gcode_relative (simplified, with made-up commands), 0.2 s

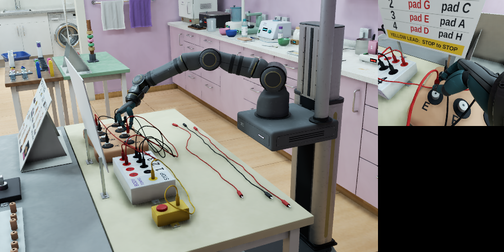R 639 -149 874, 0 63 -78, 100 1 1, 2, tips 13 29 104, 13 49 106, 6 38 55. Base. Camera 974 1468 1456, -33 -88 -34, -93 36 -4

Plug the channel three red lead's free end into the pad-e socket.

G91 G1 X-0.4 Y0.1 Z-1.8 A-0.3 B-0.1 C0.0 S0.0
